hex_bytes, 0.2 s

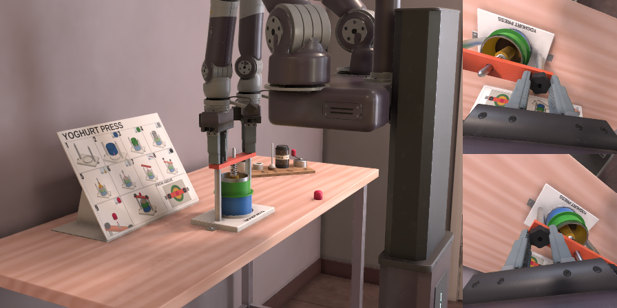R 47 320 1688, 0 100 1, 19 1 -98, 33. L -36 321 1546, 0 100 0, -41 0 -91, 33. Base. Camera 506, 0 20 98, 100 0 0

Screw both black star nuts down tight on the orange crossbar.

8047FF7F680480AD46FF780880380080380BD5BC21800800800
